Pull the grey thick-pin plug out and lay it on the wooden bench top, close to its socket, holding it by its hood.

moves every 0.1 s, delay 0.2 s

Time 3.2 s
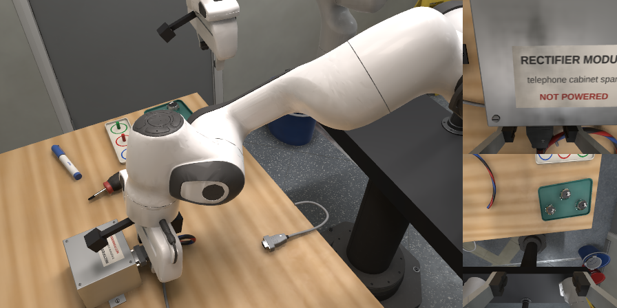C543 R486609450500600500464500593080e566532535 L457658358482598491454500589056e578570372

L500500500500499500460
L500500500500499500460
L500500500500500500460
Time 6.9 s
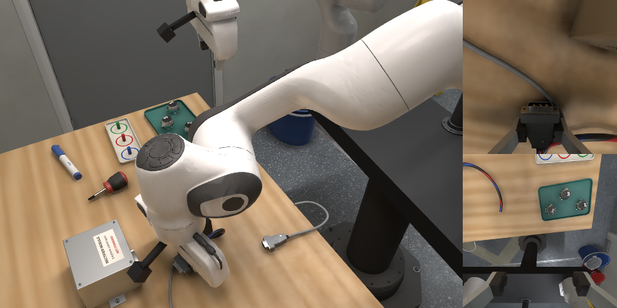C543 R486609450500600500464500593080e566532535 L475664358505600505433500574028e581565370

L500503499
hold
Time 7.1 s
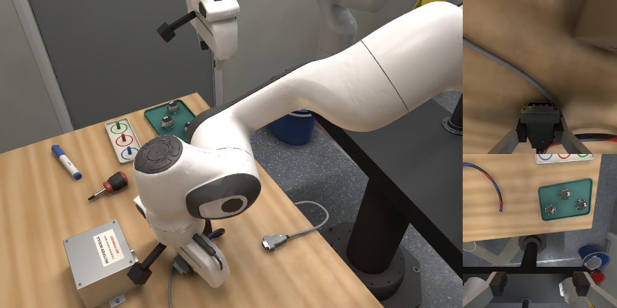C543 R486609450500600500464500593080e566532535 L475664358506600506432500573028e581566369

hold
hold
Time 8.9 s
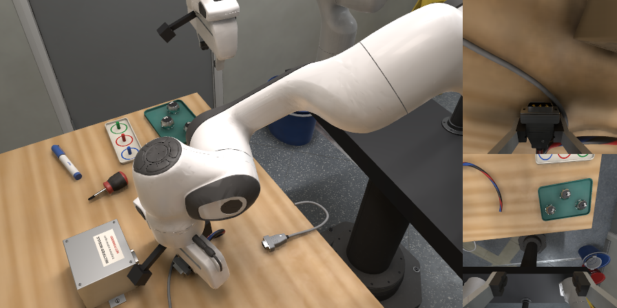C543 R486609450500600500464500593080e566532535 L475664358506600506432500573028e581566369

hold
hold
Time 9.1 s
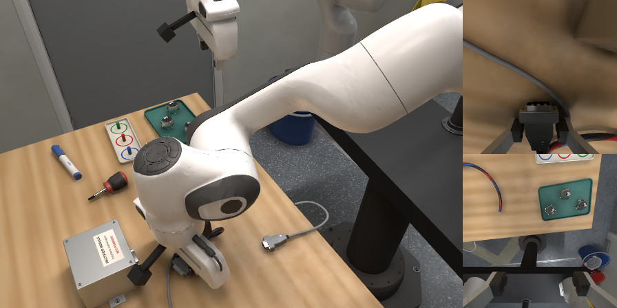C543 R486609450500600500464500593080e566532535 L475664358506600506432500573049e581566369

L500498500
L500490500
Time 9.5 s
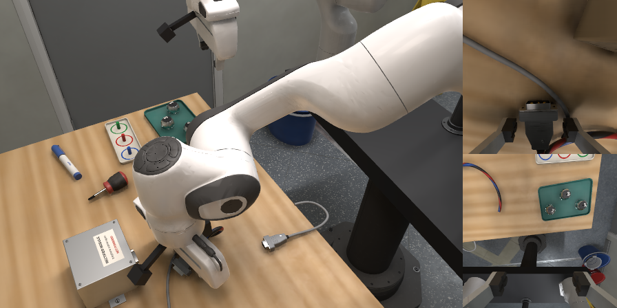C543 R485609450500600500464500593080e566532535 L475664357507600506432500573056e581566369

L503452502
L504457502
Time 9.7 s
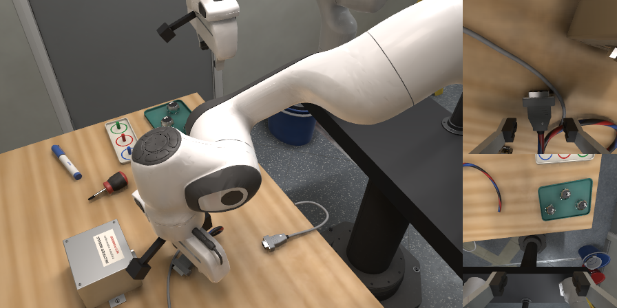C543 R485609450500600500464500593080e566532535 L475658358506600506432500573056e582564370

L505470502
L504486502
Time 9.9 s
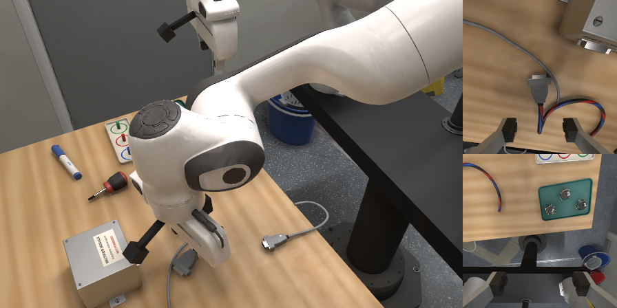C543 R486609450500600500464500593080e566532535 L476646358506600506432500573056e585559371

hold
hold
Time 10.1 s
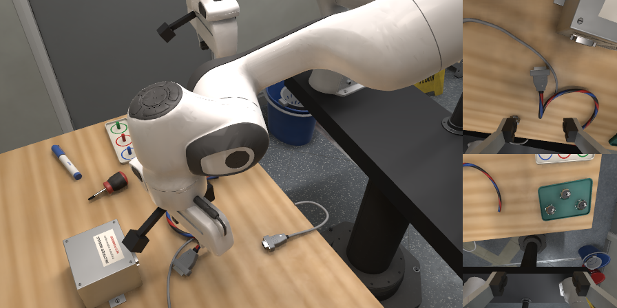C543 R485609450500600500464500593080e566532535 L477641359506600506432500573056e588556371

hold
hold
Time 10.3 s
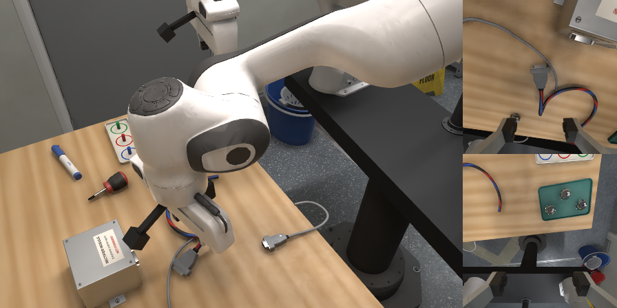C543 R486609450500600500464500593080e566532535 L477641359506600506432500573056e588556371

hold
L500499499
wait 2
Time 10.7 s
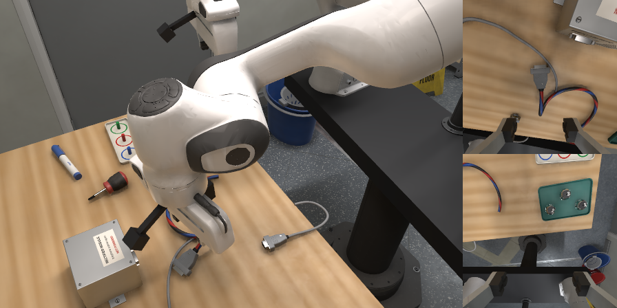C543 R486609450500600500464500593080e566532535 L477641359506600506432500573056e588556371

hold
hold
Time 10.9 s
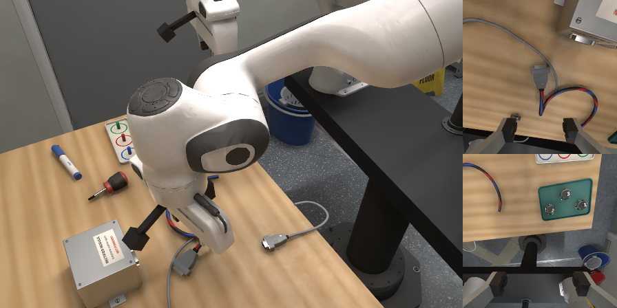C543 R486609450500600500464500593080e566532535 L477641359506600506432500573056e588556371

hold
hold
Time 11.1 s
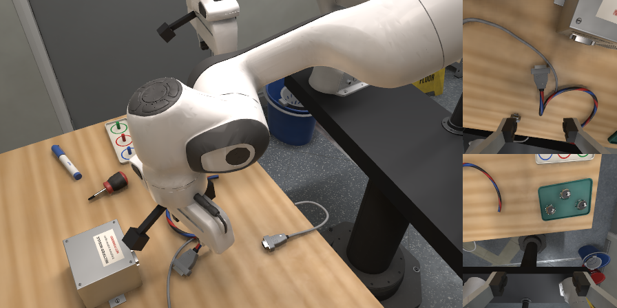C543 R486609450500600500464500593080e566532535 L477641359506600506432500573056e588556371

hold
hold
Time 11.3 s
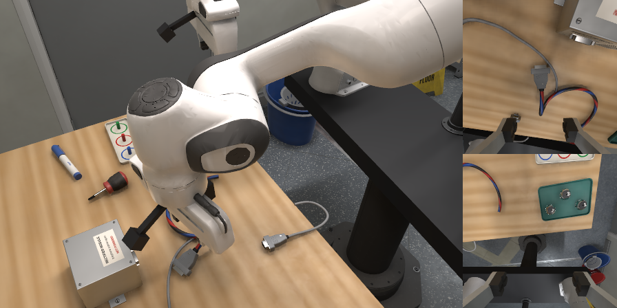C543 R486609450500600500464500593080e566532535 L477641359506600506432500573056e588556371

hold
hold
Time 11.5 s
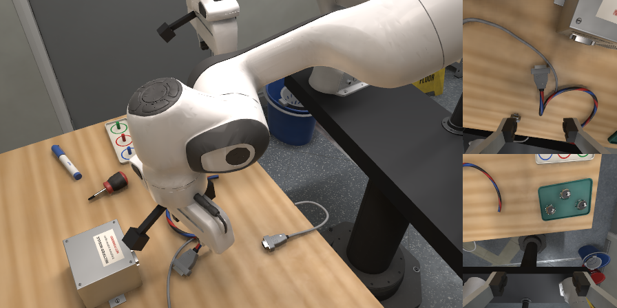C543 R486609450500600500464500593080e566532535 L477641359506600506432500573056e588556371

done
